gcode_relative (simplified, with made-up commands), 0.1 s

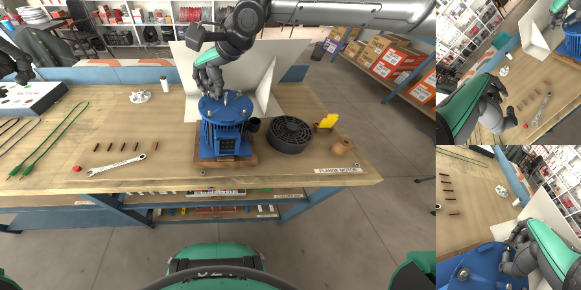R 515 10 177, 0 0 -100, 77 64 0, 13, tips 18 27 107, 18 67 108, 6 43 75, -10 40 66, -22 39 60. L 375 327 276, 0 0 -100, -98 18 0, 11, tips 18 -28 107, 17 -66 107, 6 -43 74, -10 -40 66, -21 -39 60. Base. Head -2 43. Camera 144 -3 411, 63 -2 -78, -3 -100 0

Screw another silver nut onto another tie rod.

T1 G91 G1 X-0.9 Y1.4 Z0.0 A0.0 B0.2 C10.1 S13.1
